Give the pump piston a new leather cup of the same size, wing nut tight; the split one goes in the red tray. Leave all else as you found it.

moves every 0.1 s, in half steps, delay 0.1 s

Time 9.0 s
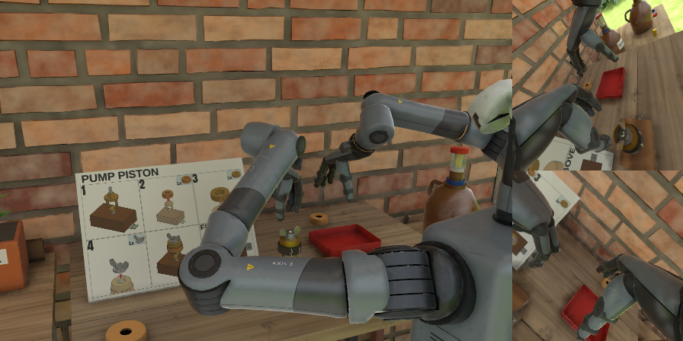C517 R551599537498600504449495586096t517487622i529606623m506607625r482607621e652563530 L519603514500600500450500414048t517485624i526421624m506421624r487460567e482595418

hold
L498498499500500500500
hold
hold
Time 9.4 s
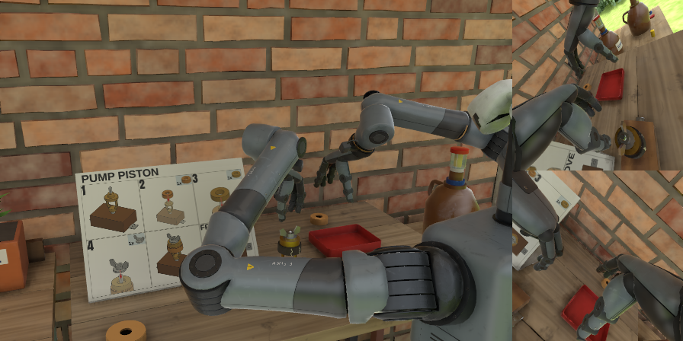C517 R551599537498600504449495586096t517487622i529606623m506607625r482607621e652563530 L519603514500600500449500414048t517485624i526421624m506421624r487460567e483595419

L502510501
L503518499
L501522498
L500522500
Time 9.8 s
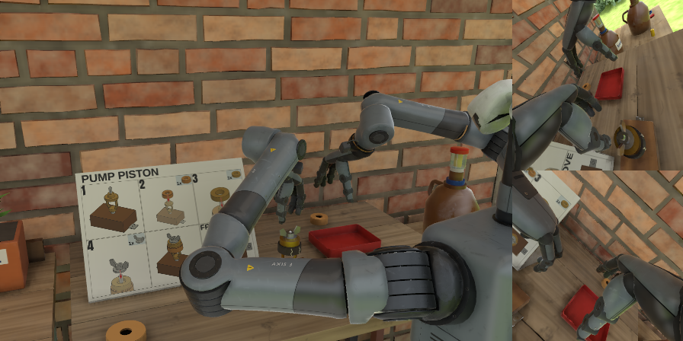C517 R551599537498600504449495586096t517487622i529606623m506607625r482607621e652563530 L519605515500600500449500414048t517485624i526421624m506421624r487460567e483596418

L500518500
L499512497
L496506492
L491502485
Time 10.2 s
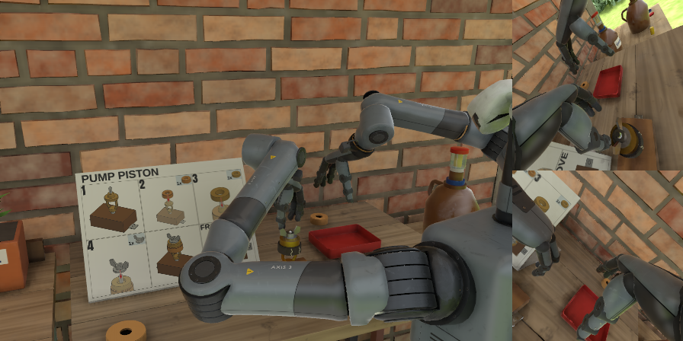C517 R551599537498600504449495586096t517487622i529606623m506607625r482607621e652563530 L519609515500600500448500414048t517485624i526421624m506421624r487460567e483598417

L493500474
L500500467
L517500463
L532498466
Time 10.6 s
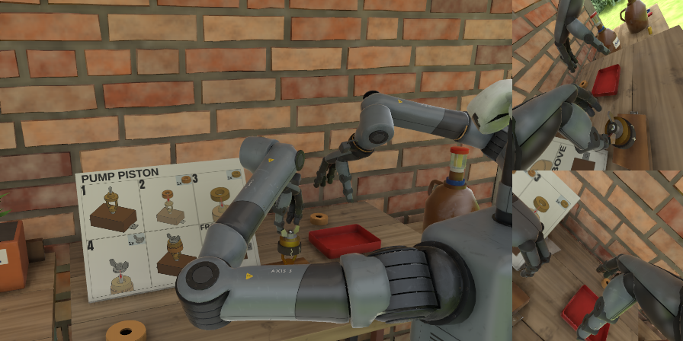C517 R551599537498600504449495586096t517487622i529606623m506607625r482607621e652563530 L518610511500600500448500414046t516484624i526421624m506421624r487460567e482598411

L544498481t501503500
L551498503
L544500527
L530500541t502499500
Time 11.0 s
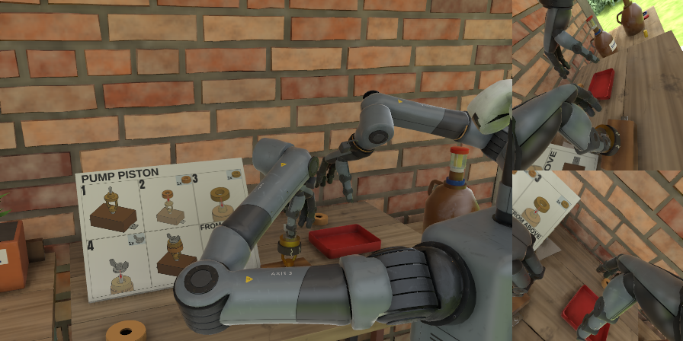C517 R551599537498600504448495586096t517487622i529606623m506607625r482607621e652563530 L525609505500600500449500414049t515487623i526421624m506421624r487460567e482598411

L508500549t502497500
L487500549t502495500
L466498537t501494500
L451498520
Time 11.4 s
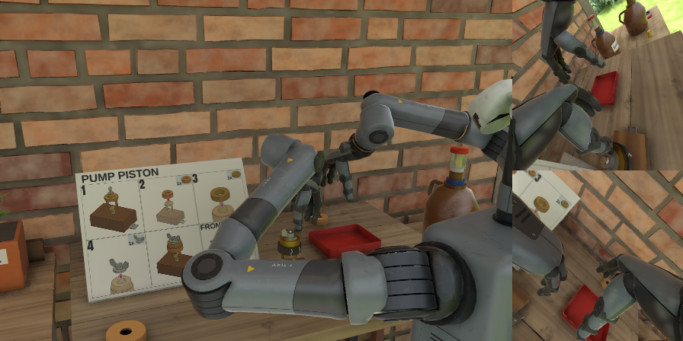C517 R551599537498600504449495586096t517487622i529606623m506607625r482607621e652563530 L529609515500600500449500414052t519489624i526421624m506421624r487460567e483598421

L449500497t498496500
L454502475t497499500
L468500457t496501500
L486500448t497504500e491492444
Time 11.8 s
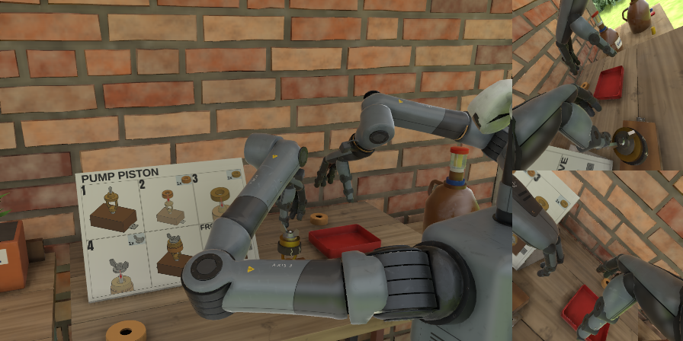C517 R551599537498600504449495586096t517487622i529606623m506607625r482607621e653563530 L520609517500600500449500414044t520481623i526421624m506421624r487460567e483598418

R499498497 L511500450t498505500e495492453
L534500460t500506500e496492466
L547500480t501506500
R502500501 L552498501
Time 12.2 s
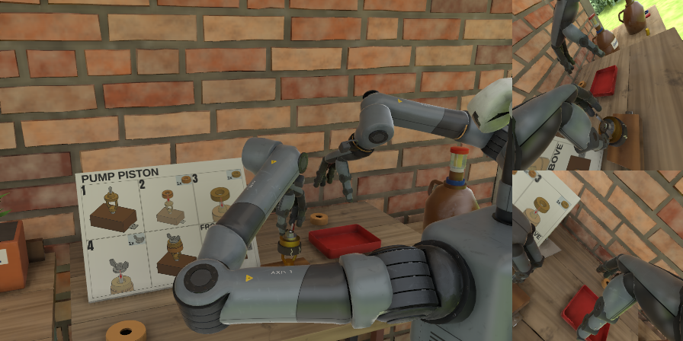C517 R551599537498600504448495586096t517487622i529606623m506607625r482607621e652563530 L520609507500600500449500414045t515482623i526421624m506421624r487460567e481596408

L547498524
L534500539t503500500
L512500547t503498501
L491500549t503495501
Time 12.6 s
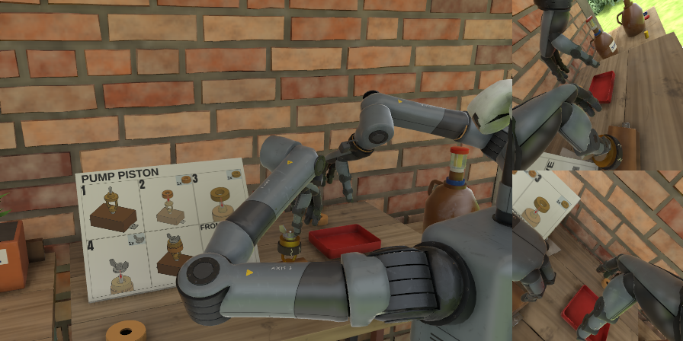C517 R551599537498600504448495586096t517487622i529606623m506607625r482607621e652563530 L530609510500600500449500414053t515491623i526421624m506421624r487460567e482597415

L469498539
L455498525t500493500
L448500502t498494499
L451502480t496497499
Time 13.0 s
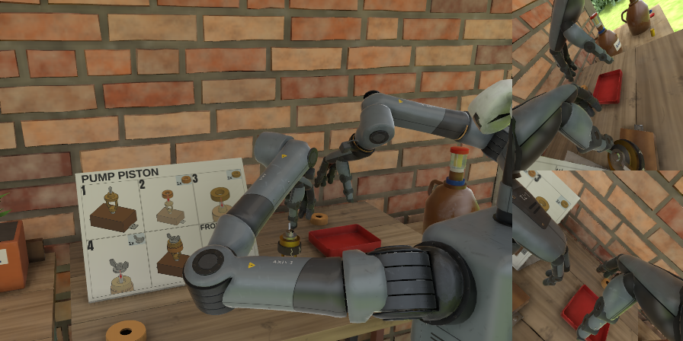C517 R551599537498600504449495586096t517487622i529606623m506607625r482607621e652563530 L525609518500600500449500414049t521486624i526421624m506421624r487460567e483597421

L466502461t496500500
L485500450t496503500
L508500448t498505500
L529500457t499506500
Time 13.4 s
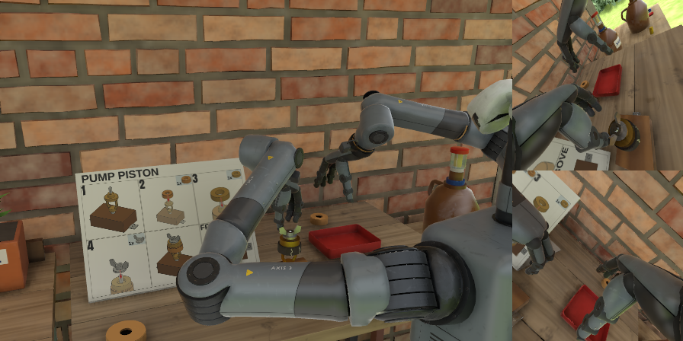C517 R551599537498600504449495586096t517487622i529606623m506607625r482607621e653563530 L518609511500600500449500414043t516480623i526421624m506421624r487460567e482597413

L544498477
L551498495t502504501
L547498519t503502501
L538500537t504500501
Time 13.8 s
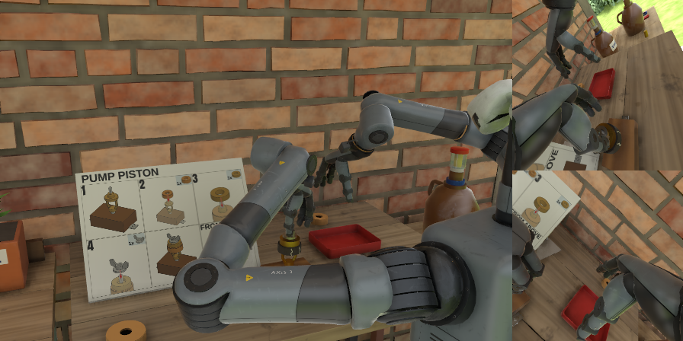C517 R551599537498600504448495586096t517487622i529606623m506607625r482607621e652563530 L526609505500600500449500414050t514487623i526421624m506421624r487460567e482597409

L517500547
L496500550t503495500
L473498537t502494500
L461498520t500493499
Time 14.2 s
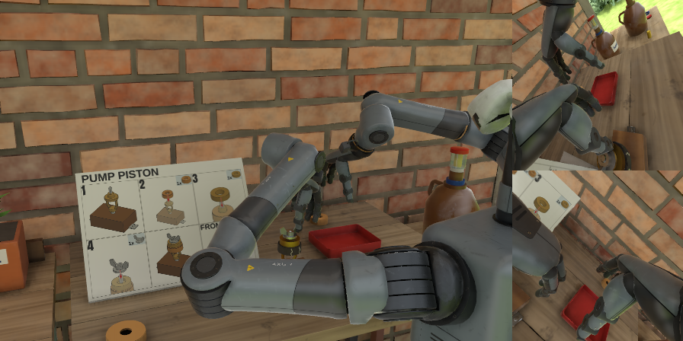C517 R551599537498600504448495586096t517487622i529606623m506607625r482607621e652563530 L529609514500600500449500414053t518491624i526421624m506421624r487460567e483597420

L470500506t498494499
hold
Lt495498500
hold
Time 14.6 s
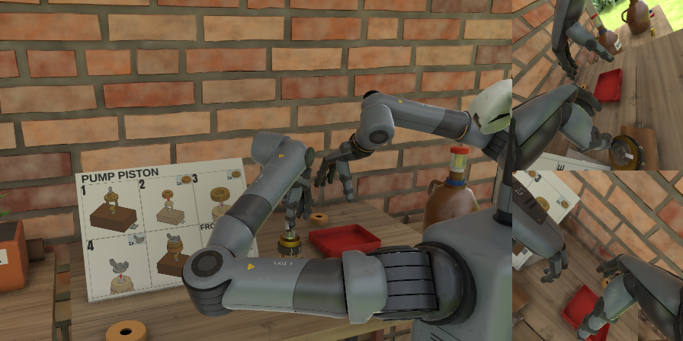C517 R551599536498600504449495586096t517487622i529606623m506607625r482607621e652563530 L524609517500600500449500414046t521484623i526421624m506421624r487460567e483597421

L493500500t495500500
L476500496t496502500
L459500490t496503500
L464500471t497505500
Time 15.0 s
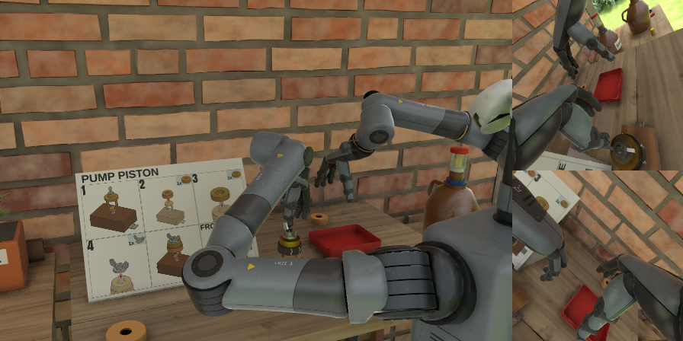C517 R551599537498600504449495586096t517487622i529606623m506607625r482607621e653563530 L524608517500600500449500414044t517481623i526421624m506421624r487460567e483597420

L479502452t498506500
L504500447e494492448
L527500456t501506500e497488465
L544498474
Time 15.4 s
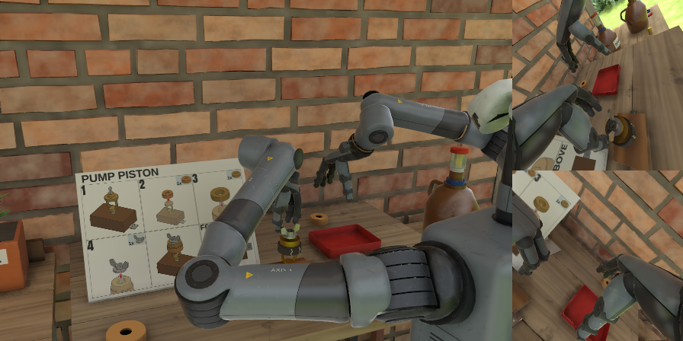C517 R551599537498600504448495586096t517487622i529606623m506607625r482607621e652563530 L518609509500600500449500414046t513484623i526421624m506421624r487460567e482596410

L550500493t503504500
L548498515
L538500533t504500500
L521500545t504497501
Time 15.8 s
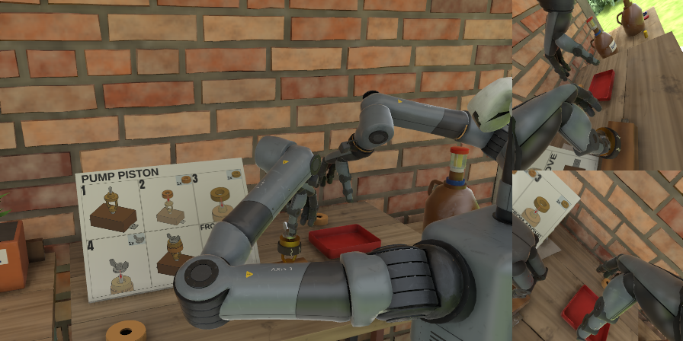C517 R551599537498600504448495586096t517487622i529606623m506607625r482607621e652563530 L526608506500600500449500414052t514490623i526421624m506421624r487460567e482596411

L500498550t504495501
L477498545t502493501
L460500531t500492500
L450500510t498493500
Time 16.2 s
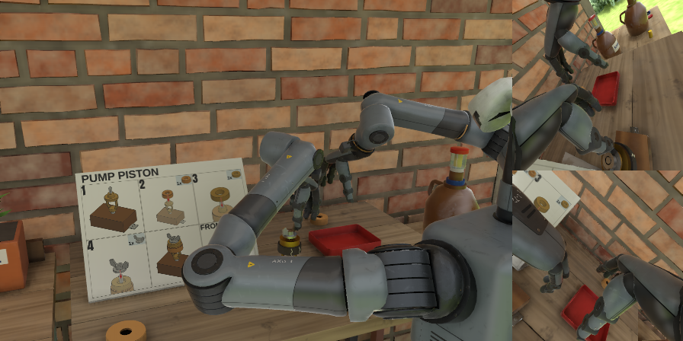C517 R551599537498600504449495586096t517487622i529606623m506607625r482607621e652562530 L528608516500600500449500414053t520490624i526421624m506421624r487460567e483596421

L447500489t497495499
L459500468t496499499
L476500453
L499500447t497505500
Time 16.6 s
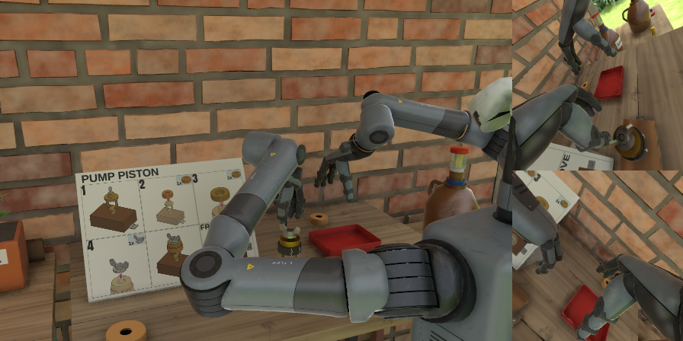C517 R551599537498600504449495586096t517487622i529606623m506607625r482607621e653563530 L519608515500600500449500414042t518479623i526421624m506421624r487460567e482596417

L520500451t498507501
L540500469t500507501
L551500488t501506501
L550498511t502504500
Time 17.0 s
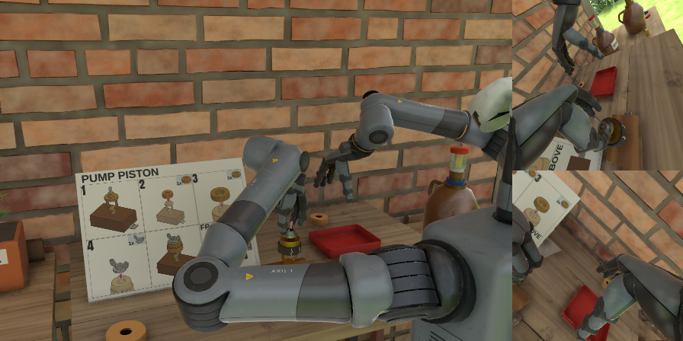C517 R551599537498600504448495586096t517487622i529606623m506607625r482607621e652563530 L522608505500600501449500414047t514484623i526421624m506421624r487460567e481596408

L542498530t503501500
L523498544t504499500
L505500551t504496500
L482500546t502494500
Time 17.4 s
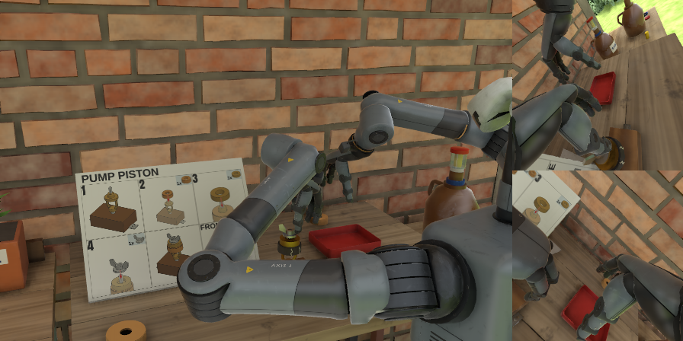C517 R551599537498600504448495586096t517487622i529606623m506607625r482607621e652563530 L530608509500600500448500414054t515491624i526421624m506421624r487460567e482596417

L463500533t500493500
L452498514t498493500
L447500494t497495499e494494477
L455500470e490492457
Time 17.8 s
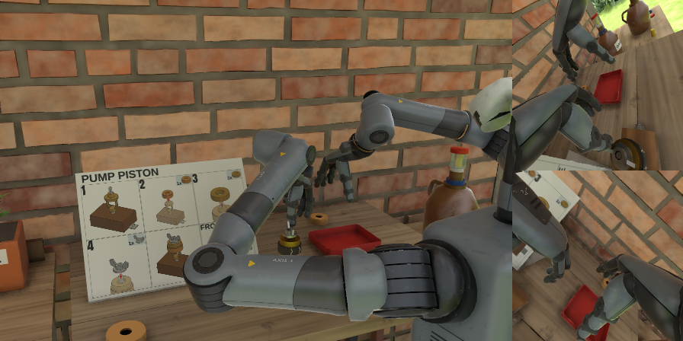C517 R551599537498600504449495586096t517487622i529606623m506607625r482607621e653562530 L525608518500600500449500414049t520486624i526421624m506421624r487460567e483596421

L472500455t497501500e491496448
L494500448t497504500e494496448
L516500451t498506501e495492453
L536500467
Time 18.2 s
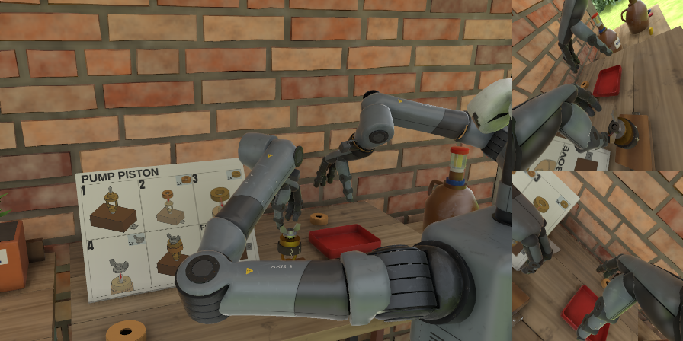C517 R551599537498600504449495586096t517487622i529606623m506607625r482607621e653563530 L517608511500600500449500414042t517480623i526421624m506421624r487460567e482595411

L547500488t501503500
L542500509
L528500516
L501500503
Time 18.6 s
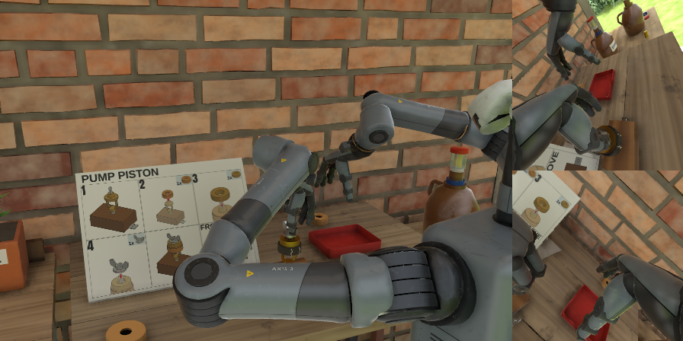C517 R551599537498600504448495586096t517487622i529606623m506607625r482607621e652563530 L525608506500600500449500414048t516485623i526421624m506421624r487460567e481595410

L478500486
L464500481505500496500
L460500488509500494500
L474502495
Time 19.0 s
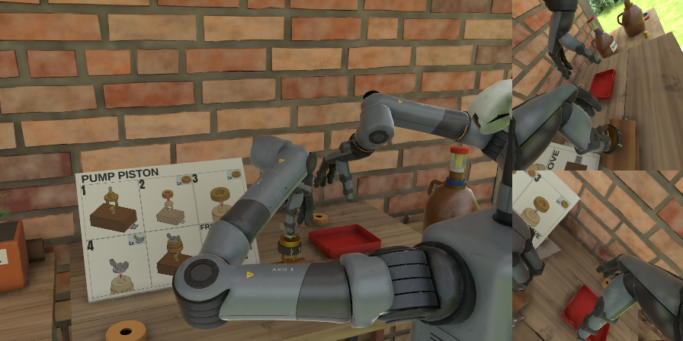C517 R551599537498600504449495586096t517487622i529606623m506607625r482607621e652563530 L523608505501600502448502414048t517486623i526421624m506421624r487460567e481595407

L491502499503500499500
hold
hold
Lt500497500i500503500m500502500
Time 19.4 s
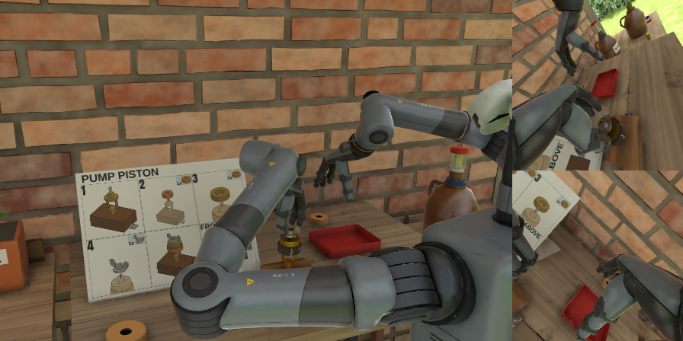C517 R551599537498600504449495586096t517487622i529606623m506607625r482607621e652563530 L520608504503600505449506414048t517486623i526421624m506421624r487460567e481595403

Lt500491500i499508500m500508500
Lt500488500i499511500m500512500
Lt500489500i499511500m500512500
Lt500497500i500501500m500501500
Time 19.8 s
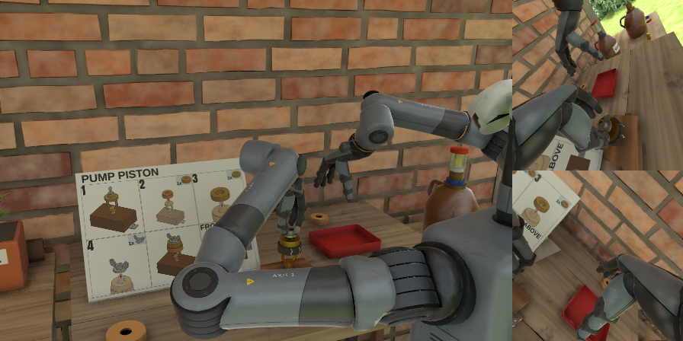C517 R551599537498600504449495586096t517487622i529606623m506607625r482607621e652563530 L520608504503600505449506414034t517479623i526428624m506428624r487460567e481595403

Lt501498500i500502500m500501500r500500499
Lt500501500i500502500m500502500r500500501
Lt500497500i500504500m500505500r500500501
Lt500496500i500504500
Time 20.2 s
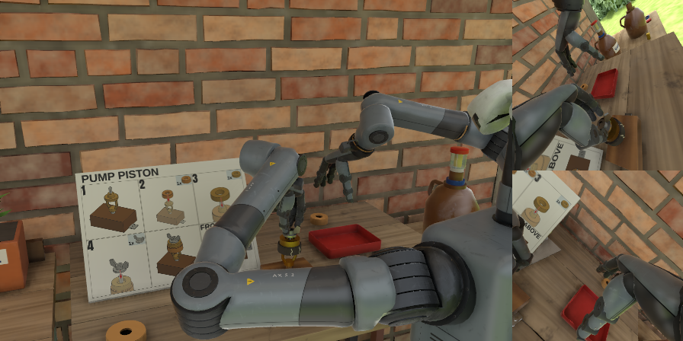C517 R551599537498600504449495586096t517487622i529606623m506607625r482607621e652563530 L520608504503600505449506414024t517474623i525433625m506433625r487460566e481595403

Li500502500
Lt500497499i500502499m500502499r500500499
Lt500500501i500501500m500501500
Lt500499500i500501500m500501500
Lt500494499i500503500m500503500r500500498
Lt500499500i500499500m500499500r500500501
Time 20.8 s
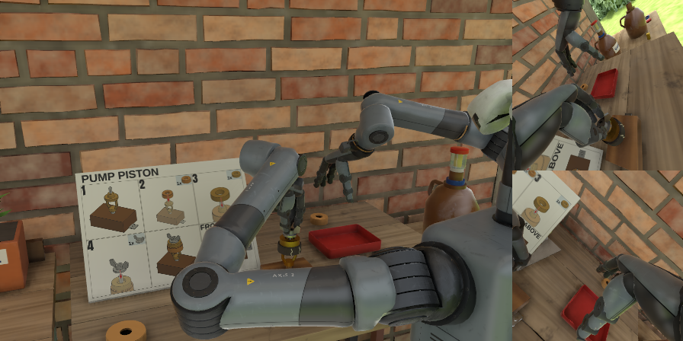C517 R551599537498600504449495586096t517487622i529606623m506607625r482607621e652563530 L520608504503600505449506414016t517470624i525437624m506437624r487460566e481595403

Lt500501500r500500501
hold
hold
L501502498
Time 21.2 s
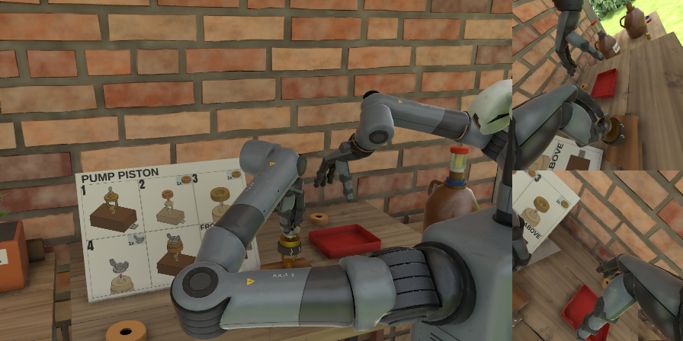C517 R551599537498600504449495586096t517487622i529606623m506607625r482607621e652563530 L520608504503600505449506414016t517469623i525436624m506436624r487460567e481595403

hold
hold
L500502500
L500506500
L500510500
